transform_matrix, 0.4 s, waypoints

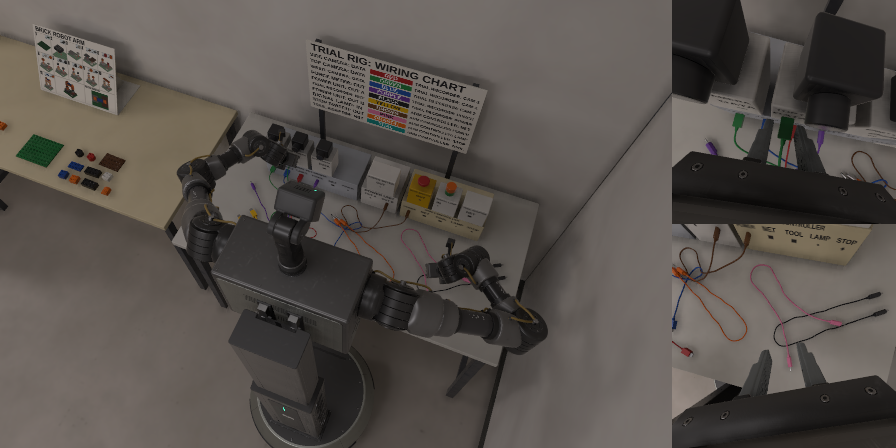R 389 -342 209, 34 16 -93, 42 -91 0, 36. L 648 317 174, 50 -1 -86, -1 -100 0, 30. Base. Camera -403 -300 1874, 44 18 -88, 36 -93 -1
right matrix: 0.840 0.421 0.341 0.389 0.391 -0.907 0.156 -0.342 0.375 0.002 -0.927 0.209; gripper: 0.036
left matrix: 0.864 -0.014 0.504 0.648 -0.011 -1.000 -0.009 0.317 0.504 0.002 -0.864 0.174; gripper: 0.030
base: 0.000 0.000 0.000

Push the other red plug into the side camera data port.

right matrix: 0.840 0.421 0.341 0.390 0.391 -0.907 0.156 -0.342 0.375 0.002 -0.927 0.209
left matrix: 0.775 -0.442 0.452 0.542 -0.381 -0.897 -0.224 0.243 0.504 0.001 -0.864 0.168; gripper: 0.031
